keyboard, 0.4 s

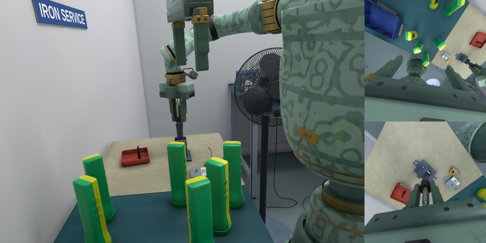R -30 254 821, 0 100 0, 85 0 -53, 26. L 12 41 484, 0 100 0, -29 0 96, 110. Base. Camera 400, -2 31 95, 100 7 0

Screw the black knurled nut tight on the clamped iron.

R> s1 e48 x26
